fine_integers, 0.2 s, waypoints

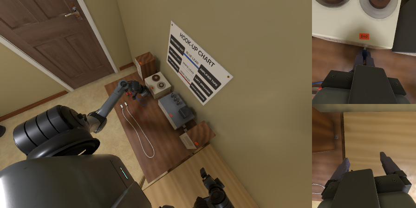R 334 -268 140, 34 0 -94, 1 -100 0, 94. L 453 439 55, 46 -9 -88, -19 -98 0, 12. Base. Head 49 66. Camera 198 45 865, 27 31 -91, 75 -66 0
33391,-26769,13982,-30928,-117,-5427,9400,45345,43910,5466,29894,-2817,7522,1234,0,0,0,8520,11486

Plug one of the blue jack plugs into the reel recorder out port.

33730,-26833,14084,-30926,-121,-5467,9400,46963,43600,5708,29789,-2780,7889,17,13,-11,-5,8500,11488
